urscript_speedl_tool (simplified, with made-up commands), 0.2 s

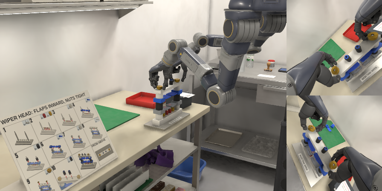R 182 422 1766, 1 100 0, -100 1 8, 35, tips 15 21 124, 24 72 125, 6 72 125, -10 40 66, -22 39 60. L 81 422 1617, 0 100 0, 73 0 -68, 35, tips 15 -22 124, 23 -72 126, 6 -72 125, -10 -40 66, -21 -39 59. Base. Camera 1509, 0 28 96, 100 0 0

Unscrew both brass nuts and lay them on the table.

right: speedl(in_tool([0.004, 0.002, 0.000, 0.01, 0.01, 1.54]), a=5)
right: rq_move(161)
right: set_thumb([0.000, 0.000, 0.000])
right: set_index([0.000, 0.000, 0.000])
right: set_middle([0.000, 0.000, 0.000])
right: set_ring([0.000, 0.000, 0.000])
right: set_little([0.000, 0.000, 0.000])
left: speedl(in_tool([0.005, 0.000, -0.001, 0.01, 0.02, 1.52]), a=5)
left: rq_move(163)
left: set_thumb([0.000, 0.000, 0.000])
left: set_index([0.000, 0.000, 0.000])
left: set_middle([0.000, 0.000, 0.000])
left: set_ring([0.000, 0.000, 0.000])
left: set_little([0.000, 0.000, 0.000])
set_base([0.000, 0.000, 0.00])
